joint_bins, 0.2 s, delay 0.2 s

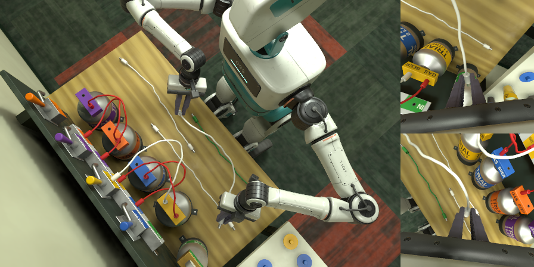R joints 100 30 -88 134 -102 84 45, 365 -37 260, 36 18 -92, 82 -52 22, 16. L joints 88 84 -82 128 -108 80 -94, 441 380 239, 43 9 -90, -61 76 -22, 15. Torso joints 344. Base. Camera 485 299 1354, -12 -20 -97, -85 53 0

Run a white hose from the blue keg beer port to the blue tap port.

121 134 130 115 111 111 134 0 132 117 135 107 150 119 99 0 128 128 128 128
